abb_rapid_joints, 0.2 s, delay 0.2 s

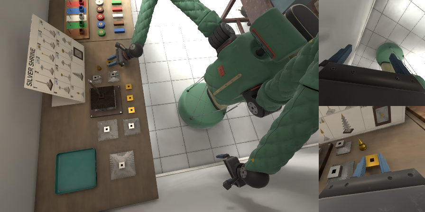R joints 113 67 -122 124 -155 64 92, 796 -399 21, 86 -20 -47, -22 -98 0, 35. L joints 167 -11 140 137 26 43 123, 440 455 131, 0 0 -100, 0 -100 0, 110. Torso joints 379. Base. Camera 772 230 880, -19 -25 -95, -92 38 9
T_ROB_R: MoveAbsJ [112.7,67.0,-122.1,124.1,-155.0,63.8,92.5], vmax, fine, tool0;
T_ROB_R: g_MoveTo 34.6;
T_ROB_L: MoveAbsJ [166.8,-11.2,140.4,136.6,25.7,42.8,122.8], vmax, fine, tool0;
T_ROB_L: g_MoveTo 110.0;
Set_torso [379.2];
Set_base [0.0,0.0,0.0];

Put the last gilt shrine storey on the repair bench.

T_ROB_R: MoveAbsJ [112.1,66.9,-122.0,124.0,-155.6,63.7,92.9], vmax, fine, tool0;
T_ROB_R: g_MoveTo 53.6;
Set_base [-0.1,0.0,0.0];
